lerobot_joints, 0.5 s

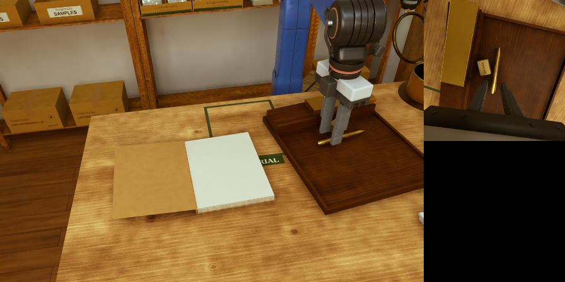R joints -38 -5 95 0 89 -109, 650 232 38, 0 0 -100, 54 84 0, 35. Camera 1325 421 587, -58 -48 -65, -61 79 -4
{"j1.pos": -38.5, "j2.pos": -4.8, "j3.pos": 95.5, "j4.pos": 0.2, "j5.pos": 89.4, "j6.pos": -108.6, "grip.pos": 28}

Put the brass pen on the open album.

{"j1.pos": -38.4, "j2.pos": -4.9, "j3.pos": 97.3, "j4.pos": 0.2, "j5.pos": 87.7, "j6.pos": -108.7, "grip.pos": 0}
